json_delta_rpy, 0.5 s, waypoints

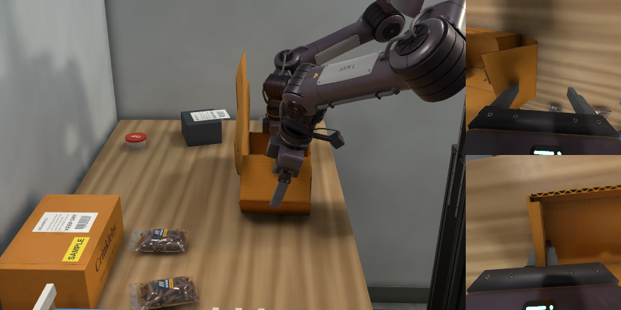R 368 -225 812, 0 0 -100, 5 100 0, 9. L 380 146 920, 25 -21 -94, 5 98 -21, 100. Base. Camera 408 1242 1501, 5 -90 -42, -100 -5 -2

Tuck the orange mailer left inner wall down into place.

{"right": {"position": {"x": 0.3, "y": 0.1, "z": -1.8}, "rotation": {"roll": -0.1, "pitch": 0.0, "yaw": 0.1}, "grip": 0.08}, "left": {"position": {"x": -3.7, "y": -94.8, "z": -19.1}, "rotation": {"roll": -0.1, "pitch": 0.7, "yaw": -0.1}}, "base": {"forward": 0.2, "left": 0.0, "turn_left": 0.0}}
